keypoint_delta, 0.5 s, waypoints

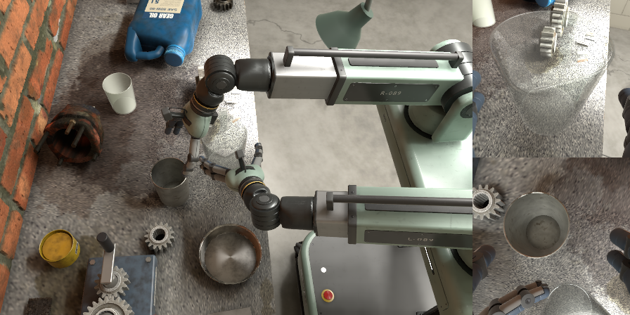R -136 830 561, -43 89 -15, -32 0 95, 110, tips 0 -64 146, 12 63 146, -12 63 146. L -12 882 578, -30 44 85, 94 -1 34, 126, tips 0 75 145, 12 -74 147, -12 -74 147. Camera 996, 0 84 54, 100 0 0

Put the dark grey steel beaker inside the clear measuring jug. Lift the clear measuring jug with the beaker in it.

R474556470505504518511503485t500508500i500494501m500494501 L486535539490500496510499502t500493503i500506502m500506502
